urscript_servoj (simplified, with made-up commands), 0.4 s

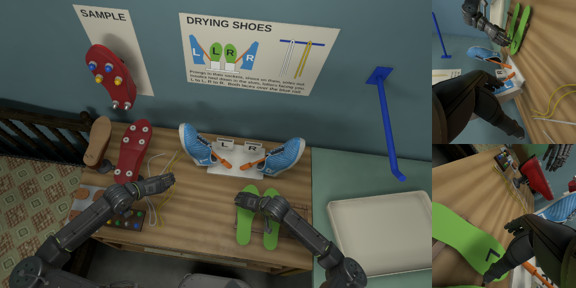R joints 38 40 -54 114 56 -65 -26, 462 -76 846, 23 -9 -97, 20 98 -4, 81, tips 13 -11 103, 18 89 104, 4 90 106, -10 90 102, -23 88 86. L joints 8 78 -15 126 79 -40 -58, 475 272 962, 64 10 -77, -16 99 0, 81, tips 13 10 103, 17 -87 105, 4 -90 105, -10 -90 102, -23 -88 85. Torso joints 709. Base. Camera 141 18 1953, 47 6 -88, 14 -99 1
right: servoj([0.6626, 0.6940, -0.9375, 1.9845, 0.9746, -1.1333, -0.4604])
right: rq_move(0)
right: set_thumb([0.013, -0.011, 0.103])
right: set_index([0.018, 0.089, 0.104])
right: set_middle([0.004, 0.090, 0.106])
right: set_ring([-0.010, 0.090, 0.102])
right: set_little([-0.023, 0.088, 0.086])
left: servoj([0.1470, 1.3582, -0.2568, 2.1982, 1.3864, -0.6942, -1.0094])
left: rq_move(0)
left: set_thumb([0.013, 0.010, 0.103])
left: set_index([0.017, -0.087, 0.105])
left: set_middle([0.004, -0.090, 0.105])
left: set_ring([-0.010, -0.090, 0.102])
left: set_little([-0.023, -0.088, 0.085])
set_torso([0.709])
set_base([0.000, 0.000, 0.0000])

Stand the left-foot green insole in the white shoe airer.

right: servoj([0.7349, 0.6269, -0.9622, 1.7501, 1.3558, -1.2370, -0.6411])
right: set_thumb([0.013, -0.010, 0.103])
left: servoj([0.1478, 1.3590, -0.2561, 2.1988, 1.3878, -0.6949, -1.0089])
left: set_index([0.017, -0.089, 0.104])
left: set_middle([0.004, -0.089, 0.106])
left: set_little([-0.023, -0.088, 0.086])
set_base([0.000, 0.000, 0.0005])
